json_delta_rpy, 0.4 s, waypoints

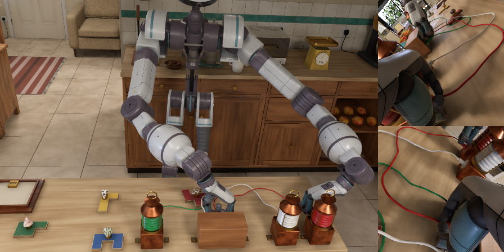R 836 138 38, 14 -10 -99, 2 99 -10, 0, tips 24 48 133, 27 68 136, 9 54 85. L 792 510 38, 15 -11 -98, -20 97 -14, 0, tips 25 -48 133, 28 -69 136, 9 -54 85. Base. Camera 1848 21 1035, -86 -1 -51, -4 100 5

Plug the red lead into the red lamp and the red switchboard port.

{"right": {"position": {"x": 6.9, "y": 1.0, "z": -1.0}, "rotation": {"roll": 0.0, "pitch": 0.0, "yaw": -0.1}, "thumb": {"thumb_x": 0.3, "thumb_y": 3.0, "thumb_z": -1.3}, "index": {"index_x": 0.4, "index_y": -3.2, "index_z": -1.6}, "middle": {"middle_x": 0.0, "middle_y": 0.0, "middle_z": 1.0}}, "left": {"position": {"x": 6.2, "y": 1.1, "z": -1.1}, "rotation": {"roll": 0.1, "pitch": 0.0, "yaw": 0.1}, "thumb": {"thumb_x": 0.0, "thumb_y": -5.5, "thumb_z": -2.5}, "index": {"index_x": 0.4, "index_y": 5.5, "index_z": -2.5}, "middle": {"middle_x": 0.0, "middle_y": 0.0, "middle_z": -1.5}}, "base": {"forward": 0.1, "left": 0.0, "turn_left": 0.0}}
